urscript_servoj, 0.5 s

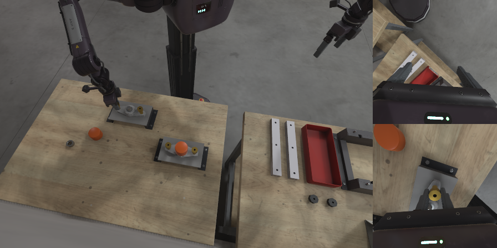R joints 89 133 -124 119 -59 -15 -2, 121 -490 91, -1 1 -100, -96 29 1, 27. L joints -29 133 22 101 -67 33 127, 471 372 350, 0 0 -100, 0 100 0, 110. Torso joints 879. Base. Camera 744 -451 896, -40 23 -89, 48 87 1
servoj([1.5589, 2.3247, -2.1678, 2.0838, -1.0320, -0.2662, -0.0283]) # right
rq_move(193) # right
servoj([-0.5040, 2.3245, 0.3775, 1.7686, -1.1687, 0.5781, 2.2244]) # left
rq_move(0) # left
set_torso([0.879])
set_base([0.000, 0.000, 0.0000])

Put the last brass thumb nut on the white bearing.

servoj([1.5804, 2.3231, -2.1811, 2.0764, -1.0483, -0.2821, 1.0476]) # right
rq_move(255) # right
servoj([-0.5076, 2.3209, 0.3767, 1.7722, -1.1648, 0.5715, 2.2273]) # left
set_torso([0.881])
set_base([0.000, 0.000, 0.0001])
